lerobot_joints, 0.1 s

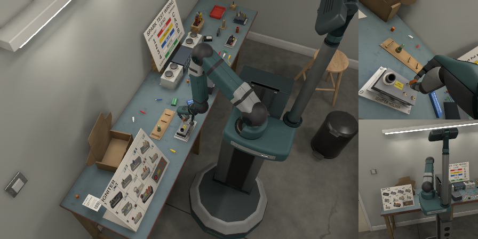R joints 108 56 133 -46 -10, -56 -380 88, -10 2 -99, -18 -98 0, 2, tips 15 35 125, 16 59 126, 7 45 65. Torso joints 791. Base. Camera 932 32 1614, -52 -23 -82, -40 92 0
{"j1.pos": 108.2, "j2.pos": 56.0, "j3.pos": 132.9, "j4.pos": -46.3, "j5.pos": -10.0, "grip.pos": 2, "thumb_x.pos": 15.0, "thumb_y.pos": 34.9, "thumb_z.pos": 124.5, "index_x.pos": 15.6, "index_y.pos": 59.2, "index_z.pos": 125.6, "middle_x.pos": 6.8, "middle_y.pos": 44.8, "middle_z.pos": 64.8, "t1.pos": 790.7, "forward.pos": 0.0, "left.pos": 0.0, "turn_left.pos": 0.0}

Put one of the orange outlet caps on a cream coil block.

{"j1.pos": 108.3, "j2.pos": 57.0, "j3.pos": 133.0, "j4.pos": -48.3, "j5.pos": -9.5, "grip.pos": 0, "thumb_x.pos": 15.8, "thumb_y.pos": 41.1, "thumb_z.pos": 122.1, "index_x.pos": 16.6, "index_y.pos": 52.2, "index_z.pos": 123.6, "middle_x.pos": 6.8, "middle_y.pos": 44.7, "middle_z.pos": 64.6, "t1.pos": 790.6, "forward.pos": 0.0, "left.pos": 0.0, "turn_left.pos": 0.0}
